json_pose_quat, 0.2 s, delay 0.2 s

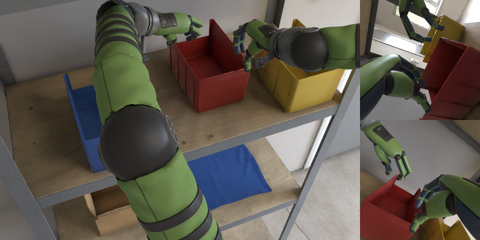R 584 -28 162, 42 0 -91, 91 0 42, 35, tips 15 16 146, 23 66 143, 6 66 144. L 723 92 158, 54 -33 -77, 19 95 -27, 35, tips 15 -16 147, 23 -66 144, 6 -66 143. Camera -53 392 761, 62 -24 -74, -36 -93 0
{"right": {"position": [0.584, -0.028, 0.162], "rotation": [0.152, 0.692, 0.689, 0.151], "gripper": 0.035, "thumb": [0.015, 0.016, 0.146], "index": [0.023, 0.066, 0.143], "middle": [0.006, 0.066, 0.144]}, "left": {"position": [0.723, 0.092, 0.158], "rotation": [0.297, 0.050, 0.941, -0.157], "gripper": 0.035, "thumb": [0.015, -0.016, 0.147], "index": [0.023, -0.066, 0.144], "middle": [0.006, -0.066, 0.143]}}

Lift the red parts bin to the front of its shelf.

{"right": {"position": [0.584, -0.028, 0.143], "gripper": 0.025, "thumb": [0.015, 0.021, 0.147], "index": [0.023, 0.062, 0.143], "middle": [0.006, 0.061, 0.144]}, "left": {"position": [0.732, 0.092, 0.141], "gripper": 0.025, "thumb": [0.014, -0.021, 0.147], "index": [0.023, -0.061, 0.144], "middle": [0.006, -0.061, 0.143]}}
